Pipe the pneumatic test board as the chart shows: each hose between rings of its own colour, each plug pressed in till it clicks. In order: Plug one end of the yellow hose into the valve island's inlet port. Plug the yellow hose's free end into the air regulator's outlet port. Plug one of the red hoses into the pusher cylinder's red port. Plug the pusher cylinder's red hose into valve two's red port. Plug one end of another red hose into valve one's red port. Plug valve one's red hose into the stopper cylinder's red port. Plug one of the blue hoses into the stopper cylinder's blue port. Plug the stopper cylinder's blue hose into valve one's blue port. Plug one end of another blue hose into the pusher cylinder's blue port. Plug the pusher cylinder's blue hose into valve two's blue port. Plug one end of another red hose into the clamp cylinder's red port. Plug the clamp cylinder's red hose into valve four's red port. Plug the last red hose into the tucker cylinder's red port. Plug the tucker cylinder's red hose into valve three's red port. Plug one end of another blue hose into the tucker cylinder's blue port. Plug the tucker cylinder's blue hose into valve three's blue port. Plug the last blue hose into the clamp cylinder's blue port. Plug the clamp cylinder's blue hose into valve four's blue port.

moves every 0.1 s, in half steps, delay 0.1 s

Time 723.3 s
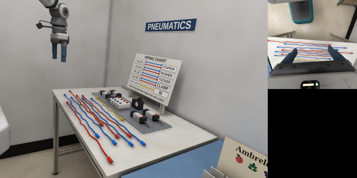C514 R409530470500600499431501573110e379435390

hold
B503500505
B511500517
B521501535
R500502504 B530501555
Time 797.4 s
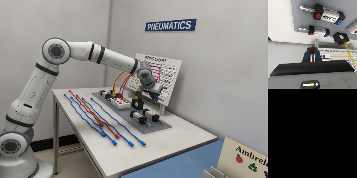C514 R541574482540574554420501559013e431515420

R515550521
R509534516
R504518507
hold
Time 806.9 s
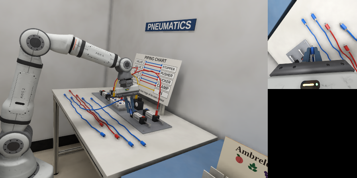C514 R508582451526596489403526496013e410509416

R539494598548526499500
R539494598547526500500
R538496596547526500500
R538496596548526499500
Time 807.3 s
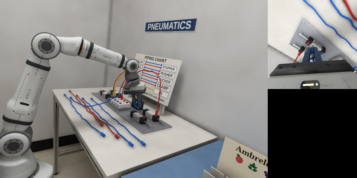C514 R517581475528594520406522527013e418511420

R540494595547528498500
R540496595546528499500
R538502592546526499500
R535522575538520501500
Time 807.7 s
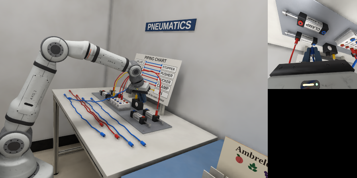C514 R525579493535584541414512549013e424513424

R529538553528514500500
R522540533515508498500
R513532518504504500500
R505518509
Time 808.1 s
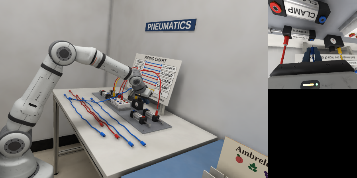C514 R532585505540574554420501559013e430516429

hold
hold
hold
hold
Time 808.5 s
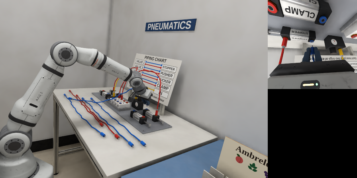C514 R532588506540574554420500560013e431517430

hold
hold
hold
hold
R500500500
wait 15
R500508500502500499500
R502516499
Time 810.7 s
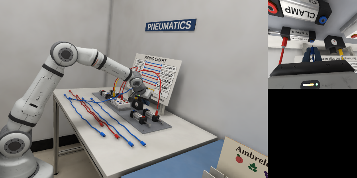C514 R532588506540574553420500560013e431517430

R502516499503500501500
R500512500
R500512500500500500500
R500516500
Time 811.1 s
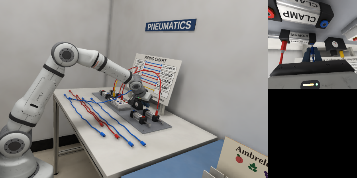C514 R532591506541573555420500560013e432518430

R500520500
R500528500
R500532500
R500536500
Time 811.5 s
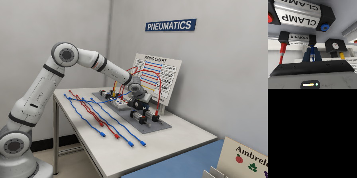C514 R532593506542572556420500560013e433518430

R500536500
R500526500
R500520500
R500512500
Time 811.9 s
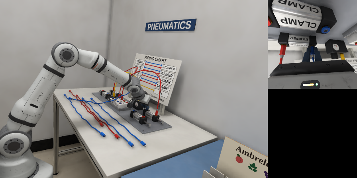C514 R532594506542571556420500560013e433518430

R500506500
R500500500
hold
hold
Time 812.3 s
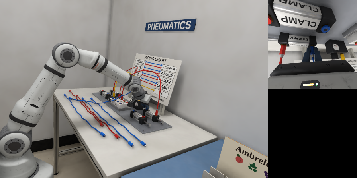C514 R532594506541573555420500560013e433518431

R500500500500500500510
R500500500500500500507
hold
hold
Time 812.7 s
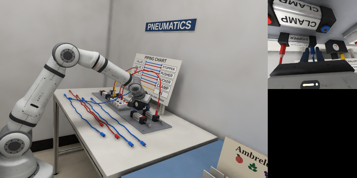C514 R532594506541573555420500560022e433518431

R498498497
R490488487
R479476473499502503500
R460462456497506511500
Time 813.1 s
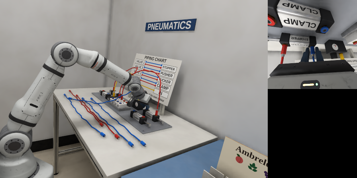C514 R531593504541573555420500560020e432517430

R437460449494512522500
R407470469489518532500
R384486496487524540500
R374498511486526543500
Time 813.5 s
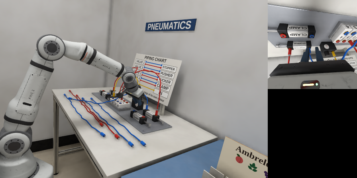C514 R515586497532583547428489569020e421512424

R371500513487526545500
R370502516487526545500
R371502518487526545500
R371500521487526545500
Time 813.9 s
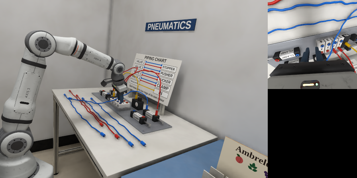C514 R488586500512593534449476583020e411510422

R371500525485526546500
R372500531487526545500
R375500536487526545500
R377500543487524545500
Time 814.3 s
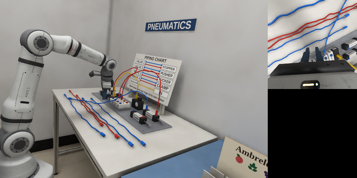C514 R461586506488596525476472593020e407509423

R380500552488524547500
R386498563488526547500
R391498571487526545500
R395498578487526545500
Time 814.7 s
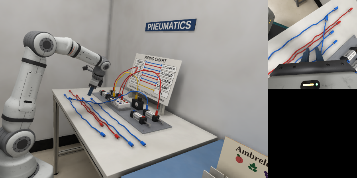C514 R439585516465591522499477597020e408510429

R399498585487526545500
R404504585489526544500
R411512581490526543500
R439528554491522536500
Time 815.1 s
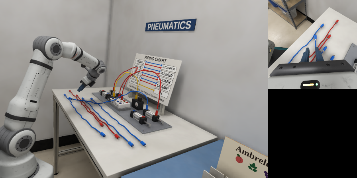C514 R417586534442578523524490597020e410514441

R471546529495516526500
R490548511497508515500
R498536504
R498518501
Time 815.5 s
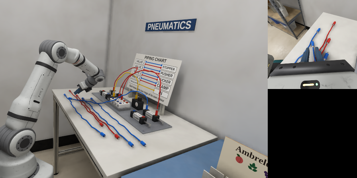C514 R409595542431567526536501593020e412518449

hold
hold
R500500500
R498502501
R487506505
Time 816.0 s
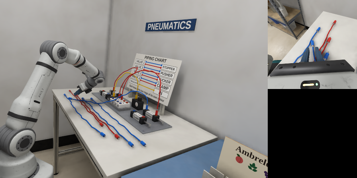C514 R409596542431567527536501593020e413518449

R472510512500498500500
R459516517500496500500
R455520517502494499500
R461522513
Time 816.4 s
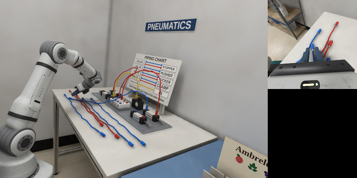C514 R402599545430567525534500594020e411519452

R473522509
R483520507
R491516505
R498510508
